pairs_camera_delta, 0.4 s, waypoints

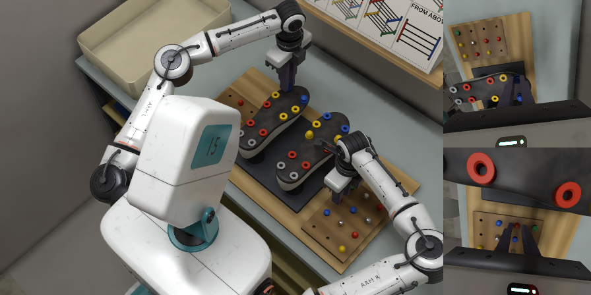R 324 131 1400, 8 51 85, 71 -63 31, 26. L 184 -179 1444, 8 52 85, 71 -63 32, 16. Base. Camera 1344, -8 -51 -85

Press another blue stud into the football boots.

R: position x=+1 y=+6 z=+10 | L: position x=+1 y=+6 z=+11 rotation rx=+0.1 ry=+0.0 rz=-0.1 grip=-16 | base forward=+0 left=+0 turn_left=+0.0
